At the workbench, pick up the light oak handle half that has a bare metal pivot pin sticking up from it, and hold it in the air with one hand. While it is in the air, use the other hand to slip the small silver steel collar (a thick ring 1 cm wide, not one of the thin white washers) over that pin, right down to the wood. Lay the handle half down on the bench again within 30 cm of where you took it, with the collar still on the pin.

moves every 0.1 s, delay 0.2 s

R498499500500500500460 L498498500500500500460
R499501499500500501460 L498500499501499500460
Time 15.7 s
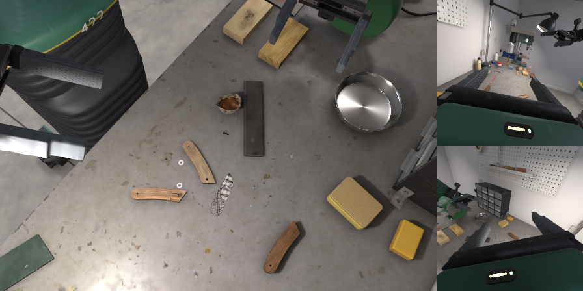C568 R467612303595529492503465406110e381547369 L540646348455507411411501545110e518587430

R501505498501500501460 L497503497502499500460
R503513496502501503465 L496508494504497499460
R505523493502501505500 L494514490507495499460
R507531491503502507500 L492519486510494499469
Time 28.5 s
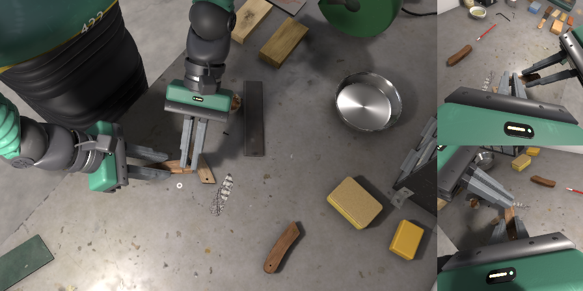C568 R480691314569571512518499402025e412567316 L491687313486573433402500521009e496572402

L500499500510500498500
L502497500509500498500
L499500502507500500500
L497502501505500500500
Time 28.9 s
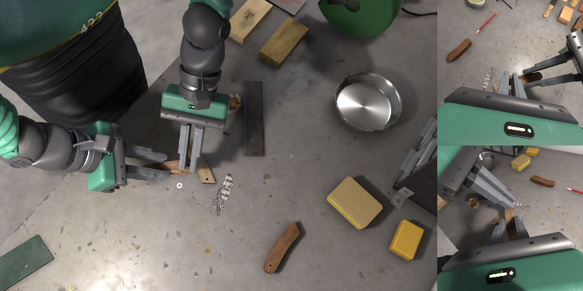C568 R480691314569571511517499402025e412567316 L491688312489582444402501521009e508580409

L498503500
L499503500
L499503501
L499502501
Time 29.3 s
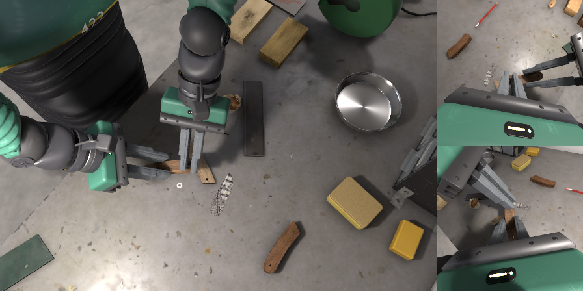C568 R480691314569571512518499402025e412567316 L491689313490587451402500521009e511584409

hold
hold
hold
L499499501500500500506
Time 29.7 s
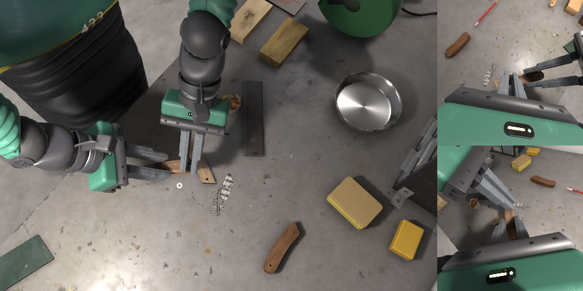C568 R480691314569571512518499402025e412567316 L492690312490586451402500521009e511585408

hold
hold
hold
L500496503
L500491506
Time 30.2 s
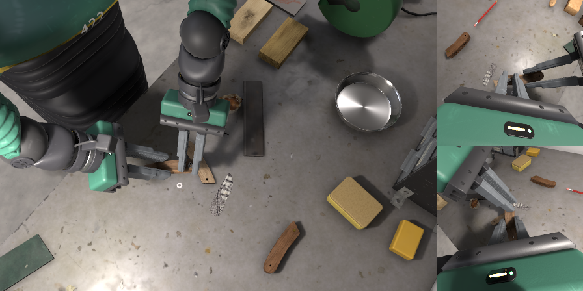C568 R480691314569571512518499402025e412567316 L491690312490586451402500521015e511585408

R498501500500501500500 L501485511
R496507497500503500500 L503480519
R493514495500504500500 L505476527
R490522492499506501500 L506476533
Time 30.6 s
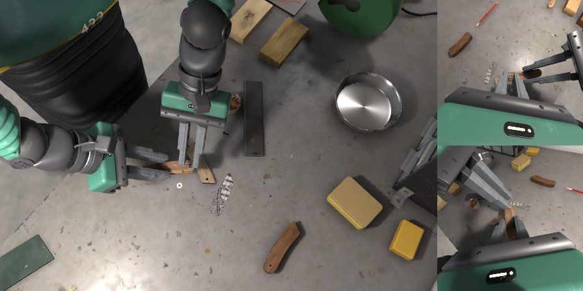C568 R480692314569571511517499401025e412568316 L492686316490586451402500521015e511583411

R489527490499508501500 L506478535
R490529491500508500500 L506480534
R491528492500507500500 L505484529
R493526494499506501500 L503489521
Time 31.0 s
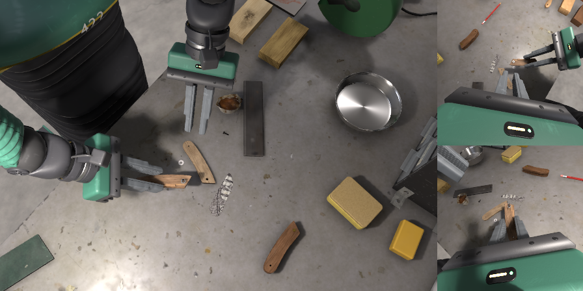C568 R476702310570571505508499400025e415575310 L495676329490586450402501520015e510576427

R495520497499504501500 L501493512
R497513498
R499507500
hold
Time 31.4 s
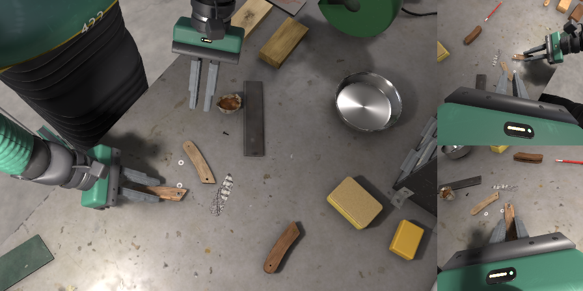C568 R474712308569572500501499400025e420585305 L497673337490586451402501521015e510575438

L499498501
hold
hold
R499499501501500500517
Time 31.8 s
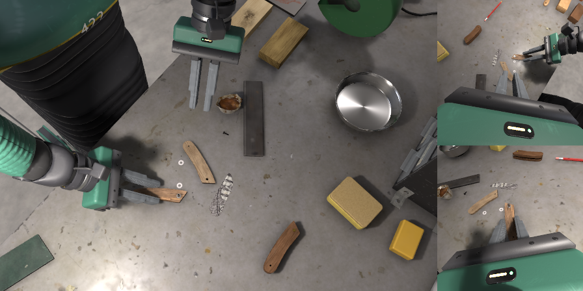C568 R474714307570572499500499400025e421587304 L497672337490587451402500521015e510575439

hold
R499499500
hold
R498496500
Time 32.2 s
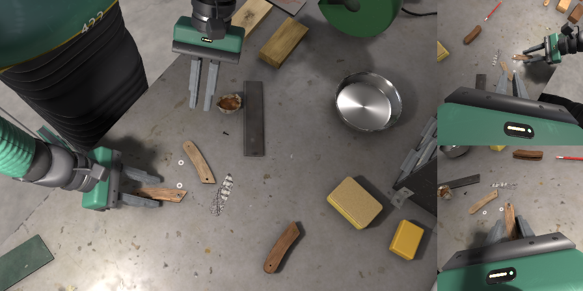C568 R474714307570572500500500400040e421587303 L497672337490587451402500521015e510575439

R497490500
R492482498
R484474494
R475469489
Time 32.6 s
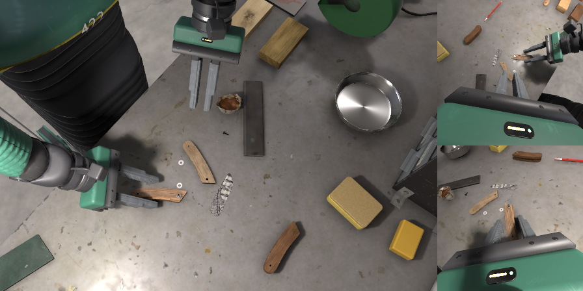C568 R473712307569572500500500400042e420586304 L497672337490587451402500521015e510575439

R469467486
R465469483
R463472481
R464475481
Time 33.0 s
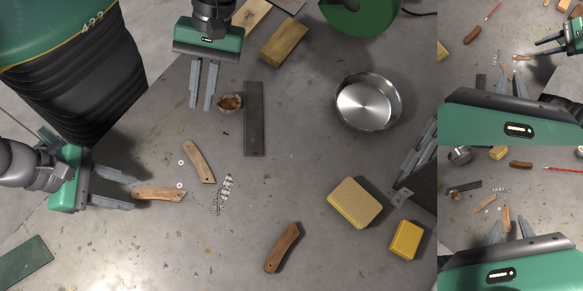C568 R462699302570572499500499400042e409574308 L497672337490586451402500521015e510575439

R467478483
R473483486
R481488490
R489493494
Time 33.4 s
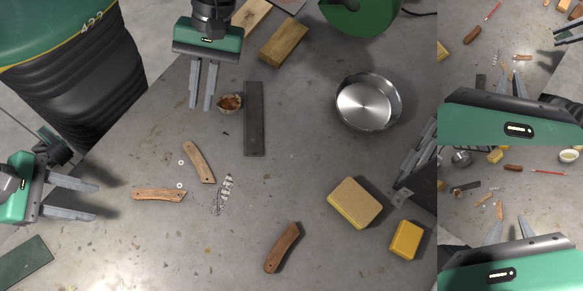C568 R447689295570572499500499400042e396565313 L497672337490587451402500521015e510575439

R495496498
hold
hold
R500499501
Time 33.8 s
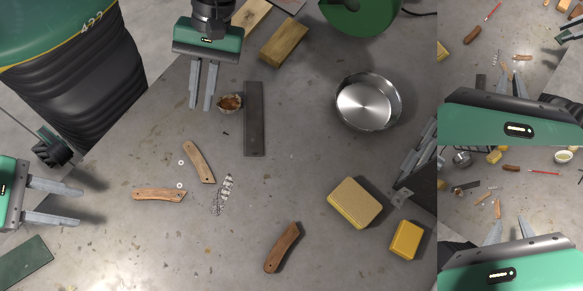C568 R443687292570572500500500400042e393563315 L497672337490587451402500521015e510575439

hold
hold
hold
hold
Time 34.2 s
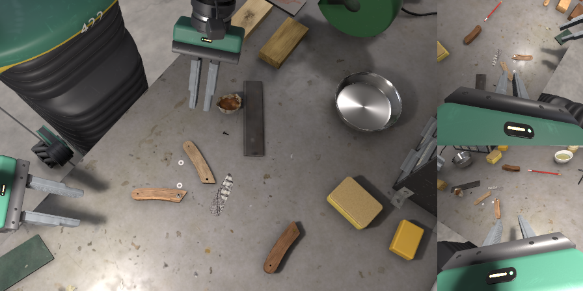C568 R443687292570572500500500400042e393563315 L497672337490587451402500521015e510575439

hold
hold
hold
hold
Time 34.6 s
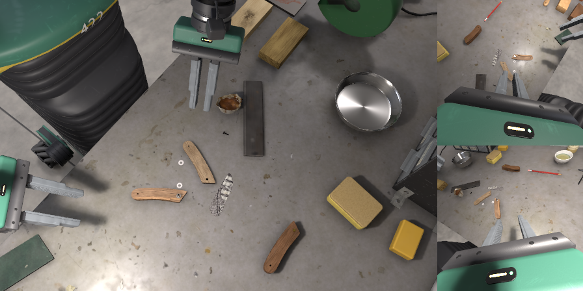C568 R443687292570572500500500400042e393563315 L497672337490587451402500521015e510575439

done
